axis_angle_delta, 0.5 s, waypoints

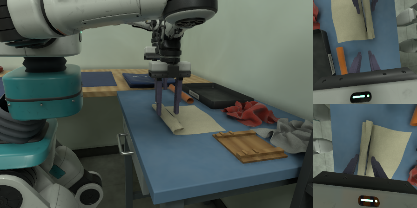R 409 -102 849, 0 0 -100, 100 -5 0, 50. L 449 84 885, -1 -24 -97, -100 6 0, 27. Base. Camera 163 -715 1087, 30 90 -31, 95 -31 3

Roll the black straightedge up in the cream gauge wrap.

right position: 0.0 0.0 -0.6; gripper: 4.6
left position: 0.0 0.0 0.0
base: 0.0 0.0 0.0
